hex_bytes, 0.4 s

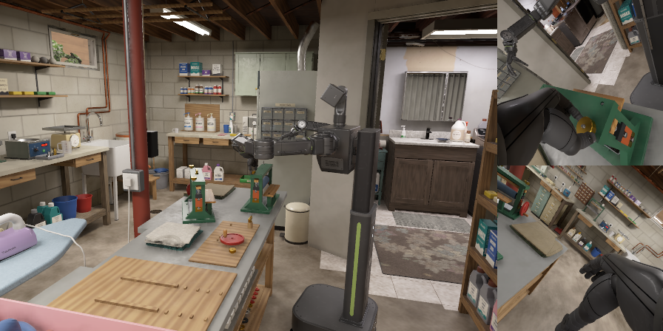R 262 366 2468, -18 98 -5, -97 -17 16, 80, tips 13 -7 104, 17 86 105, 3 85 105, -11 86 102, -23 85 87. L 31 426 1911, 1 100 0, -70 1 -71, 12, tips 17 -23 104, 12 -56 105, 6 -38 53, -9 -36 47, -18 -35 43. Base. Camera 667, 0 20 98, 100 -2 0

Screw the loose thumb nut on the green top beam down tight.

8008008008008008000008008008008008008008008008008008008008008008007FD7FC8018027F1925FFF800800800800800800800800800800800800800800800800800800
